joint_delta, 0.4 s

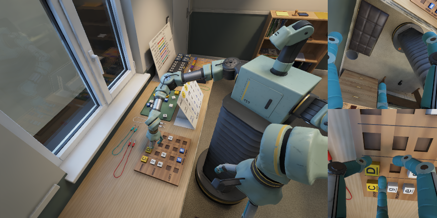R joints 69 45 -92 81 -131 82 99, 545 -329 882, 7 -4 -100, -10 99 -4, 43, tips 0 -30 146, 26 15 147, -26 15 147. L joints 126 25 -107 63 -109 131 -101, 559 209 1352, 0 0 -100, 0 -100 0, 142, tips 0 82 147, 71 -41 147, -71 -41 147. Torso joints 491. Base. Camera 776 196 1820, -37 -58 -73, -81 59 -6

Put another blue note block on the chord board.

R438677540593526465581500t500500500i500500500m501500500 L499499499498500500499500 B500500500
